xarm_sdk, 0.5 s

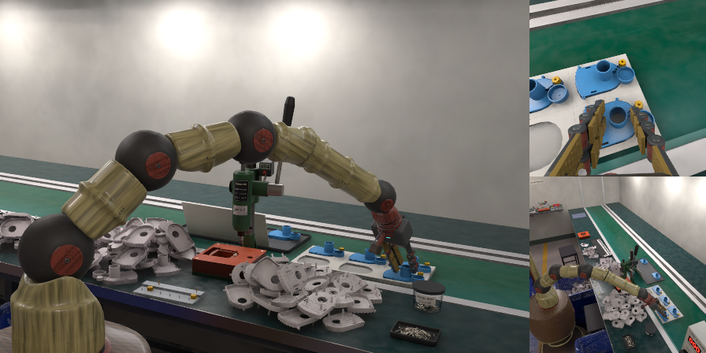R 868 -441 48, 60 -15 -79, -26 -97 0, 37. Base. Camera -725 -763 596, 89 42 -20, 43 -90 3
arm.set_servo_cartesian([867.8, -440.5, 47.7, -179.7, -38.1, -15.0])
arm.set_gripper_position(238)
base.move(0.0, 0.0, 0.0)

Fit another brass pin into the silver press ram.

arm.set_servo_cartesian([817.8, -390.9, 117.3, -169.6, -33.9, -31.9])
arm.set_gripper_position(84)
